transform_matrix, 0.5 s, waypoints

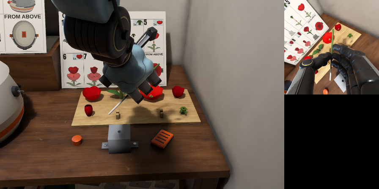R 779 -38 166, 68 -7 -73, -47 -81 -36, 0, tips 0 -12 175, 30 11 178, 0 11 178, -30 11 178. Base. Camera 257 -170 482, 81 19 -55, 23 -97 1
matrix: 0.567 -0.470 0.676 0.779 -0.589 -0.806 -0.066 -0.038 0.576 -0.361 -0.734 0.166; gripper: 0.000; thumb: 0.000 -0.012 0.175; index: 0.030 0.011 0.178; middle: 0.000 0.011 0.178; ring: -0.030 0.011 0.178
base: 0.000 0.000 0.000

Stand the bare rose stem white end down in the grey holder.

matrix: 0.413 -0.005 0.911 0.739 -0.281 -0.952 0.122 -0.027 0.866 -0.306 -0.395 0.188; thumb: 0.000 0.001 0.169; index: 0.030 0.003 0.175; middle: 0.000 0.003 0.175; ring: -0.030 0.003 0.175
